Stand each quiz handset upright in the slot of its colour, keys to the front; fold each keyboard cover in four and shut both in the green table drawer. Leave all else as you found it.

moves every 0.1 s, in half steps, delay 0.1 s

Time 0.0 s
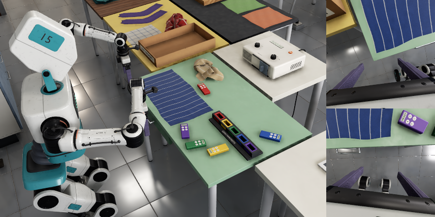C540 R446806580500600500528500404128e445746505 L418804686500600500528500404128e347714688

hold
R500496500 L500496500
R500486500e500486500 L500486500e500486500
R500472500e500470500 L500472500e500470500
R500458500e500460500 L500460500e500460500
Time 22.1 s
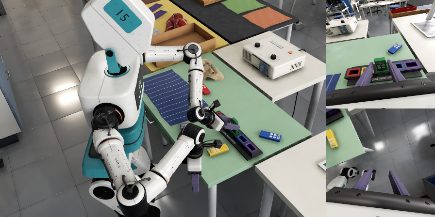C540 R505774461500600500493500400063e456712403 L558793560570561536546500411052e513715601

L466448494492498500500e501468514
L469462518484496499505
L473488558466492498500
L479508589446488499509
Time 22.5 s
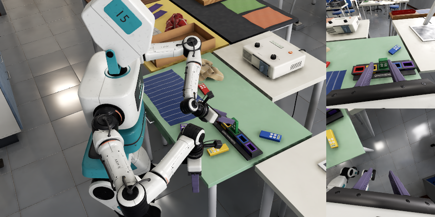C540 R505774461500600500493500400063e456713403 L551783561570564531547491412052e513709605

L478520604440484504500e427496683
L478520602442484505510e400490672
L480520597444482507500e377492658
L478522600445482511500e352498643
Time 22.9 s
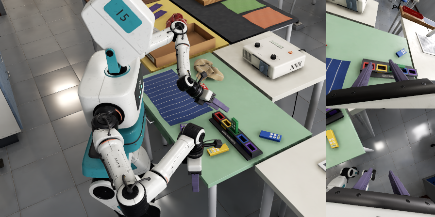C540 R505774461500600500494500400063e456712403 L547786580567574511555461427062e498708642

L476520604443480515500e333502622
L475520610441478520500e323508593
L476518606445480519500
L481512589453482519500
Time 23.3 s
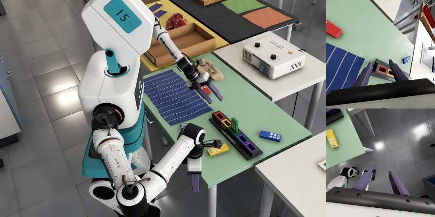C540 R505774461500600500494500400063e456712403 L541791606557581484572442462062e463708669

L485510577461484518500
L486510571463484518500
L482512573465486522500
L482512573465486524500
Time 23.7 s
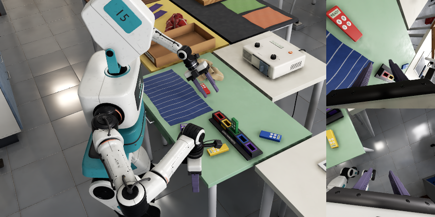C540 R505774461500600500493500400063e456712403 L538794623548581466583446490062e442710673

L480512573464486526500
L477514584460484532500
L476512594458482537500
L479510587462482536500
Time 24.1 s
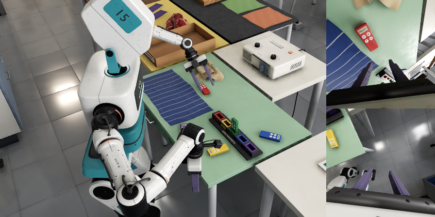C540 R505774461500600500493500400063e456712403 L533797641535578448593466513062e441710673

L484508575468486532500
L484508569474488530500e575518483
L488506559479490525500e563528480
L492504539489494517500e543526485
